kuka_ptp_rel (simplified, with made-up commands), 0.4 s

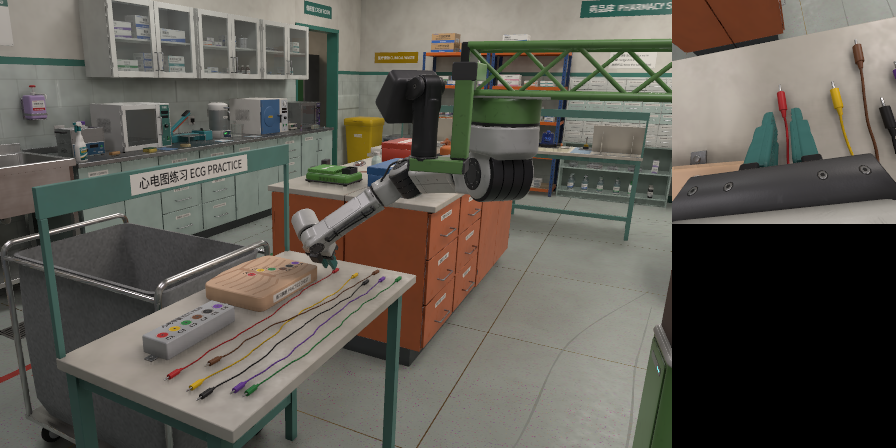R joints 53 82 -126 72 56 -79 -47, 859 -402 44, -8 -66 -75, -99 11 0, 19. Torso joints 446. Base. Camera 245 1114 625, 35 -90 -26, -93 -37 1

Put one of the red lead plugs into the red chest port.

PTP_REL {A1 -0.58, A2 -3.06, A3 -0.48, A4 -5.60, A5 -1.32, A6 2.98, A7 -2.04}
GRIP(13.9)
